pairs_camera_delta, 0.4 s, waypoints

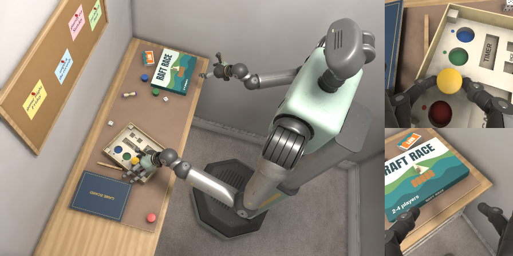R 87 -310 1611, -58 -18 79, 71 -58 40, 90, tips 0 -55 145, 23 101 131, 0 53 147, -23 101 131. L -259 156 1399, -70 15 70, 35 -78 52, 34, tips 0 27 145, 23 -93 136, 0 -24 147, -23 -93 137. Base. Camera 1408, 14 -44 -89

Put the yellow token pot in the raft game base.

R: position x=+0 y=-1 z=+0 rotation rx=+0.6 ry=+0.3 rz=+0.1 grip=+1 thumb thumb_x=+0 thumb_y=+0 thumb_z=+0 index index_x=+0 index_y=+2 index_z=-2 middle middle_x=+0 middle_y=+0 middle_z=+0 ring ring_x=+0 ring_y=+2 ring_z=-2 | L: position x=-1 y=+4 z=+7 rotation rx=+0.3 ry=-0.5 rz=-0.4 grip=-14 thumb thumb_x=+0 thumb_y=-4 thumb_z=-1 index index_x=+0 index_y=+0 index_z=+0 middle middle_x=+0 middle_y=+5 middle_z=-2 ring ring_x=+0 ring_y=+0 ring_z=+0
